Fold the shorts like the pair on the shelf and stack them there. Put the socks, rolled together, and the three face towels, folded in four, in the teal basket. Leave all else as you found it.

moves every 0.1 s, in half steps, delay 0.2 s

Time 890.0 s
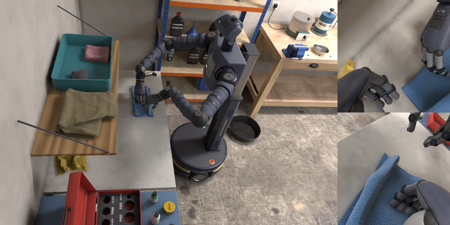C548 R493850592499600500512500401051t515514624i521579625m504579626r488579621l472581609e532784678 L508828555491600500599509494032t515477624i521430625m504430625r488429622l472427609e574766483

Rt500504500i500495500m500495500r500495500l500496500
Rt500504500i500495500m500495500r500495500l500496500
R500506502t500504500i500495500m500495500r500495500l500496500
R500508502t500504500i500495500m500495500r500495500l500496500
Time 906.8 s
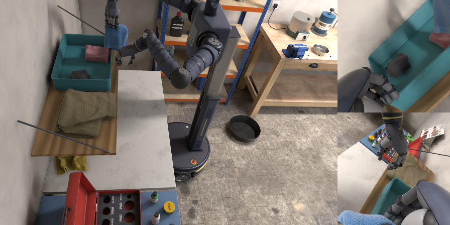C548 R443714599500600503513503401005t515532625i523553626m504552626r487549622l472549610e482687679 L463737548491600500599509495032t515477624i521430625m504430625r488429622l472427609e530694475

hold
hold
hold
hold
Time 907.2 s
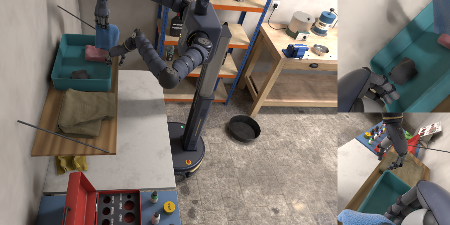C548 R435714597500600503513503401005t515532625i523553626m504552626r487549622l472549610e477687678 L455738546491600500599509495032t515477624i521430625m504430625r488429622l472427609e526694474

hold
hold
hold
hold
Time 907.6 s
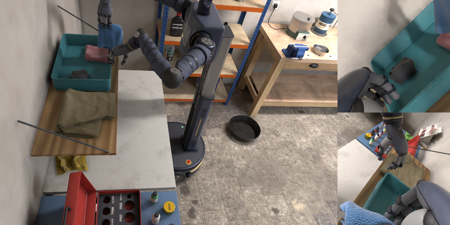C548 R437713598499600503513503401005t515532625i523553626m504552626r487549622l472549610e477687679 L457737547490600500599510495032t515477624i521430625m504430625r488429622l472427609e526694474

hold
hold
hold
hold
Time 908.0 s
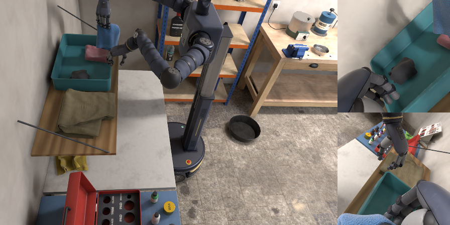C548 R437713598500600503513503401005t515532625i523553626m504552626r487549622l472549610e477687679 L457737547491600500599509495032t515477624i521430625m504430625r488429622l472427609e526694474

hold
hold
hold
hold
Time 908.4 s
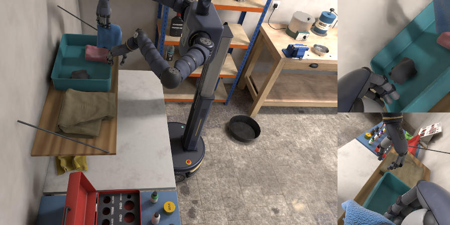C548 R436713598500600503513503401005t515532625i523553626m504552626r487549622l472549610e477687679 L457737547491600500599509495032t515477624i521430625m504430625r488429622l472427609e526694474

hold
hold
hold
hold
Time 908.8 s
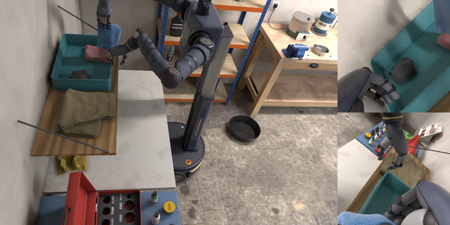C548 R437713598500600503513503401005t515532625i523553626m504552626r487549622l472549610e477687679 L457737547491600500599509495032t515477624i521430625m504430625r488429622l472427609e526694474

hold
hold
hold
hold
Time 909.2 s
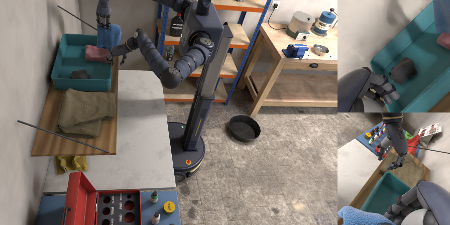C548 R436713598500600503513503401005t515532625i523553626m504552626r487549622l472549610e477687679 L457737547491600500599509495032t515477624i521430625m504430625r488429622l472427609e526694474

hold
hold
hold
hold
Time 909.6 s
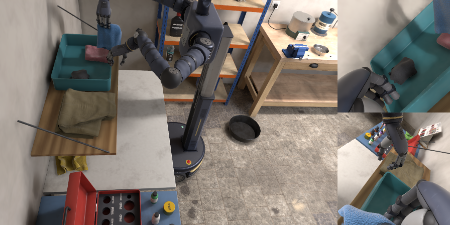C548 R436713598500600503513503401005t515532625i523553626m504552626r487549622l472549610e477687679 L457737547491600500599509495032t515477624i521430625m504430625r488429622l472427609e526694474

hold
hold
hold
hold
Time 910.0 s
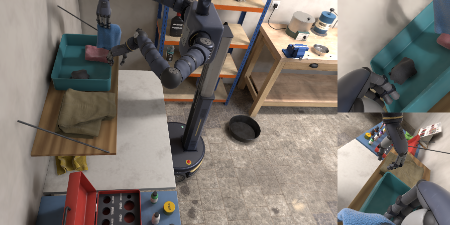C548 R436713598500600503513503401005t515532625i523553626m504552626r487549622l472549610e477687679 L457737547491600500599509495032t515477624i521430625m504430625r488429622l472427609e526694474

hold
hold
hold
hold
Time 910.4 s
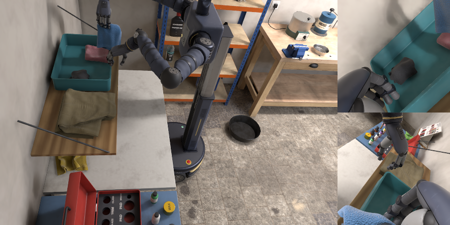C548 R436713598500600503513503401005t515532625i523553626m504552626r487549622l472549610e477687679 L457737547491600500599509495032t515477624i521430625m504430625r488429622l472427609e526694474

hold
hold
hold
hold
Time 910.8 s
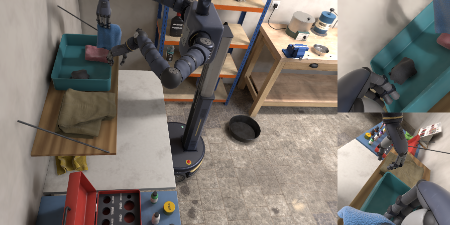C548 R436713598500600503513503401005t515532625i523553626m504552626r487549622l472549610e477687679 L457737547491600500599509495032t515477624i521430625m504430625r488429622l472427609e526694474

hold
hold
hold
hold
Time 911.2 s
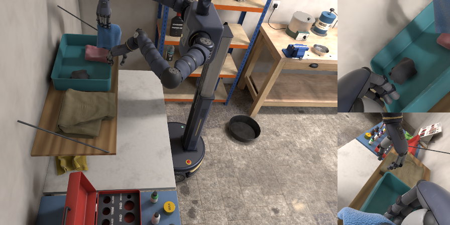C548 R436713598500600503513503401005t515532625i523553626m504552626r487549622l472549610e477687679 L457737547491600500599509495032t515477624i521430625m504430625r488429622l472427609e526694474

hold
hold
hold
hold
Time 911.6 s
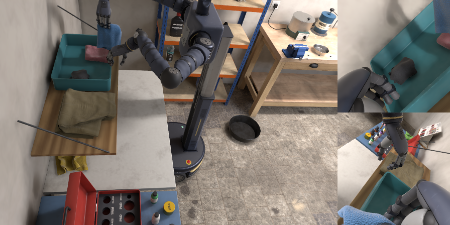C548 R436713598500600503513503401005t515532625i523553626m504552626r487549622l472549610e477687679 L457737547491600500599509495032t515477624i521430625m504430625r488429622l472427609e526694474

hold
hold
hold
hold
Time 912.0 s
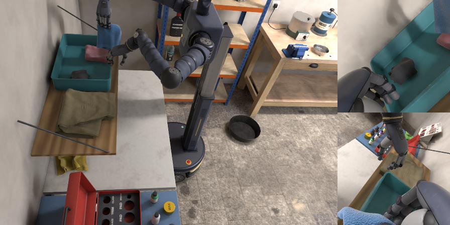C548 R436713598500600503513503401005t515532625i523553626m504552626r487549622l472549610e477687679 L457737547491600500599509495032t515477624i521430625m504430625r488429622l472427609e526694474

hold
hold
hold
hold
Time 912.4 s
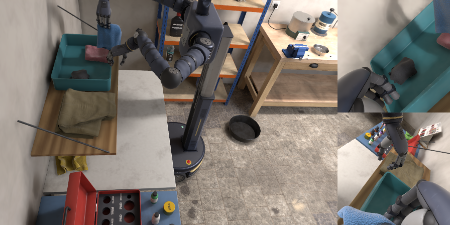C548 R436713598500600503513503401005t515532625i523553626m504552626r487549622l472549610e477687679 L457737547491600500599509495032t515477624i521430625m504430625r488429622l472427609e526694474

hold
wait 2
R497498505
R490498512
R482496526
